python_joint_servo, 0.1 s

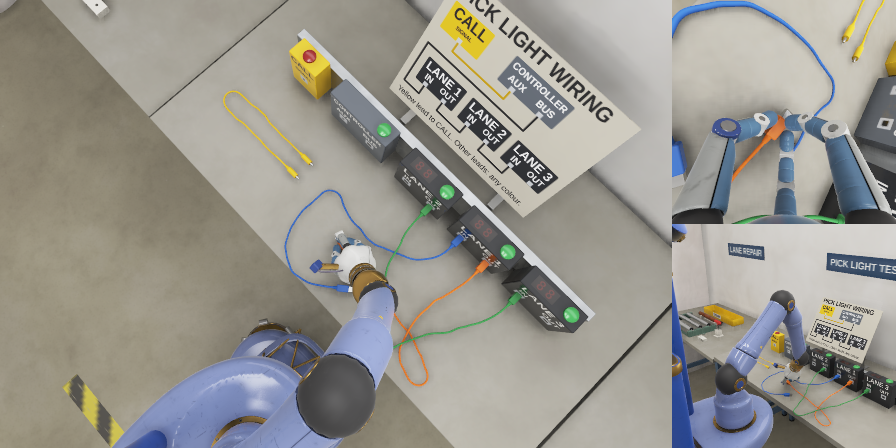R joints -3 43 5 118 -95 -30 94, 497 192 32, 18 58 -80, 95 11 30, 14, tips 0 -17 147, 8 5 143, -13 12 147. Torso joints 592. Base. Camera 390 88 1143, 11 13 -98, 72 -69 -1
arm.servo_j([-0.047, 0.744, 0.088, 2.067, -1.650, -0.530, 1.634])
arm.gripper.move(0.014)
arm.move_thumb(0.000, -0.017, 0.147)
arm.move_index(0.008, 0.005, 0.143)
arm.move_middle(-0.013, 0.012, 0.147)
torso.move(0.592)
base.move(0.000, 0.000, 0.000)

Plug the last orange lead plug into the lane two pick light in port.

arm.servo_j([0.062, 0.771, 0.118, 2.104, -1.548, -0.643, 1.439])
arm.gripper.move(0.026)
arm.move_thumb(0.000, -0.023, 0.147)
arm.move_index(0.016, 0.010, 0.145)
arm.move_middle(-0.019, 0.013, 0.147)
